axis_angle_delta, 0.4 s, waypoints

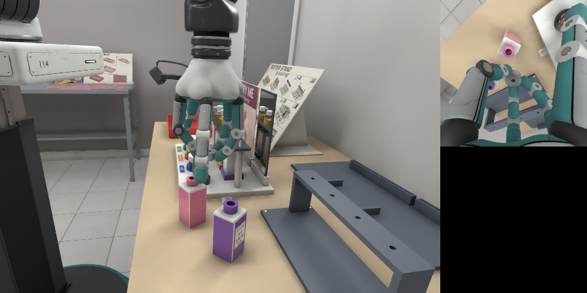R 526 -178 143, 0 0 -100, 95 30 0, 20, tips 0 -18 147, 100 -32 140, 11 15 147, -11 15 147, -94 -31 143. Base. Camera 568 -597 299, -5 94 -33, 100 7 3

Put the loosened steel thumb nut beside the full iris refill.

position: -3.1 -8.0 -5.1; rotation: -0.14 0.16 -0.98 1.8; gripper: 0.5; thumb: 0.0 1.3 -0.7; index: 0.0 0.0 0.0; middle: -0.7 -0.9 -0.6; ring: 0.8 -1.1 -0.7; little: 0.5 0.1 0.2
base: 0.0 0.0 0.0
